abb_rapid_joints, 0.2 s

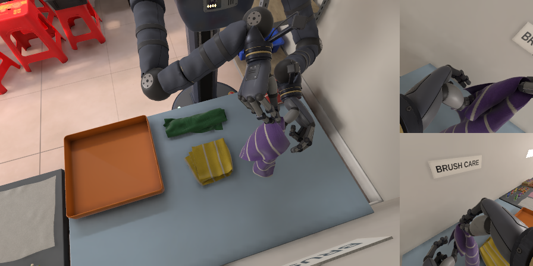R joints 68 12 -57 109 7 -114 115, 599 -24 360, 61 32 -73, 60 -78 16, 0, tips 15 38 126, 24 50 126, 7 51 127, -10 43 56, -22 42 51. L joints 35 20 -43 109 -6 -62 121, 638 31 244, 60 -70 -38, -76 -65 0, 27, tips 15 -26 124, 24 -67 125, 6 -68 125, -10 -40 66, -21 -39 60. Torso joints 706. Base. Camera 829 -262 847, -44 10 -89, 28 96 -3
T_ROB_R: MoveAbsJ [68.2,11.8,-57.3,109.1,6.8,-113.8,115.1], vmax, fine, tool0;
T_ROB_R: g_MoveTo 0.0;
T_ROB_R: Set_thumb [14.9,38.1,125.5];
T_ROB_R: Set_index [24.1,49.6,125.5];
T_ROB_R: Set_middle [6.9,51.0,126.6];
T_ROB_R: Set_ring [-10.1,42.7,55.7];
T_ROB_R: Set_little [-21.9,41.6,51.0];
T_ROB_L: MoveAbsJ [34.7,20.2,-43.4,108.8,-6.5,-61.5,120.7], vmax, fine, tool0;
T_ROB_L: g_MoveTo 27.2;
T_ROB_L: Set_thumb [15.2,-25.5,124.1];
T_ROB_L: Set_index [23.6,-67.4,125.3];
T_ROB_L: Set_middle [6.1,-67.9,125.2];
T_ROB_L: Set_ring [-9.8,-40.2,66.0];
T_ROB_L: Set_little [-21.3,-39.1,59.5];
Set_torso [705.6];
Set_base [0.0,0.0,0.0];

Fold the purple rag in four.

T_ROB_R: Set_thumb [16.6,56.5,118.9];
T_ROB_R: Set_index [21.2,41.2,122.5];
T_ROB_R: Set_middle [5.3,41.9,121.9];
T_ROB_R: Set_ring [-10.6,42.3,56.0];
T_ROB_R: Set_little [-21.5,41.6,51.0];
T_ROB_L: MoveAbsJ [35.0,19.9,-43.4,108.1,-6.4,-61.2,120.6], vmax, fine, tool0;
T_ROB_L: g_MoveTo 18.4;
T_ROB_L: Set_thumb [15.1,-30.0,124.2];
T_ROB_L: Set_index [23.6,-63.0,125.3];
T_ROB_L: Set_middle [6.1,-63.5,125.1];
T_ROB_L: Set_ring [-9.8,-40.5,66.6];
T_ROB_L: Set_little [-20.7,-39.1,59.2];
